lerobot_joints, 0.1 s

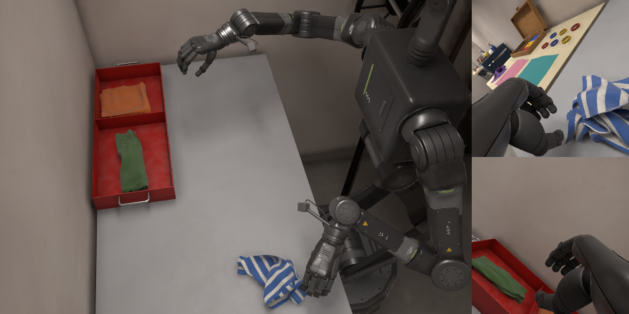R joints 35 56 -21 111 53 -44 15, 557 -278 277, 54 20 -82, 77 28 57, 39, tips 15 20 124, 21 75 125, 4 74 125, -13 75 122, -27 77 109. L joints -13 36 -10 137 -20 -102 73, 314 374 67, 15 21 -97, -55 -79 -26, 26, tips 15 -26 124, 21 -67 125, 4 -67 125, -12 -69 122, -27 -70 109. Torso joints 371. Base. Camera 585 825 1234, -9 -61 -79, -99 15 0
{"right_j1.pos": 34.6, "right_j2.pos": 56.2, "right_j3.pos": -21.3, "right_j4.pos": 110.5, "right_j5.pos": 52.6, "right_j6.pos": -44.5, "right_j7.pos": 15.3, "right_grip.pos": 41, "right_thumb_x.pos": 14.8, "right_thumb_y.pos": 19.9, "right_thumb_z.pos": 124.2, "right_index_x.pos": 20.7, "right_index_y.pos": 74.6, "right_index_z.pos": 125.1, "right_middle_x.pos": 4.3, "right_middle_y.pos": 74.0, "right_middle_z.pos": 125.4, "right_ring_x.pos": -12.7, "right_ring_y.pos": 75.2, "right_ring_z.pos": 121.9, "right_little_x.pos": -27.5, "right_little_y.pos": 76.8, "right_little_z.pos": 109.1, "left_j1.pos": -13.1, "left_j2.pos": 36.0, "left_j3.pos": -10.1, "left_j4.pos": 136.8, "left_j5.pos": -19.6, "left_j6.pos": -101.5, "left_j7.pos": 73.3, "left_grip.pos": 27, "left_thumb_x.pos": 15.1, "left_thumb_y.pos": -26.1, "left_thumb_z.pos": 124.5, "left_index_x.pos": 20.9, "left_index_y.pos": -67.4, "left_index_z.pos": 125.0, "left_middle_x.pos": 4.2, "left_middle_y.pos": -67.4, "left_middle_z.pos": 124.9, "left_ring_x.pos": -12.3, "left_ring_y.pos": -68.8, "left_ring_z.pos": 121.8, "left_little_x.pos": -27.4, "left_little_y.pos": -70.3, "left_little_z.pos": 108.9, "t1.pos": 370.7, "forward.pos": 0.0, "left.pos": 0.0, "turn_left.pos": 0.0}

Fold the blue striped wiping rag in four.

{"right_j1.pos": 34.6, "right_j2.pos": 56.2, "right_j3.pos": -21.3, "right_j4.pos": 110.5, "right_j5.pos": 52.6, "right_j6.pos": -44.5, "right_j7.pos": 15.3, "right_grip.pos": 42, "right_thumb_x.pos": 15.3, "right_thumb_y.pos": 19.2, "right_thumb_z.pos": 123.9, "right_index_x.pos": 20.7, "right_index_y.pos": 74.7, "right_index_z.pos": 125.0, "right_middle_x.pos": 4.3, "right_middle_y.pos": 74.1, "right_middle_z.pos": 125.5, "right_ring_x.pos": -12.7, "right_ring_y.pos": 75.0, "right_ring_z.pos": 121.9, "right_little_x.pos": -27.5, "right_little_y.pos": 76.8, "right_little_z.pos": 109.1, "left_j1.pos": -14.2, "left_j2.pos": 35.5, "left_j3.pos": -10.8, "left_j4.pos": 135.1, "left_j5.pos": -20.8, "left_j6.pos": -99.4, "left_j7.pos": 74.5, "left_grip.pos": 27, "left_thumb_x.pos": 15.3, "left_thumb_y.pos": -26.2, "left_thumb_z.pos": 123.8, "left_index_x.pos": 20.9, "left_index_y.pos": -67.5, "left_index_z.pos": 125.0, "left_middle_x.pos": 4.2, "left_middle_y.pos": -67.3, "left_middle_z.pos": 125.0, "left_ring_x.pos": -12.3, "left_ring_y.pos": -68.7, "left_ring_z.pos": 121.8, "left_little_x.pos": -27.3, "left_little_y.pos": -70.2, "left_little_z.pos": 108.9, "t1.pos": 370.7, "forward.pos": -0.1, "left.pos": 0.0, "turn_left.pos": 0.0}
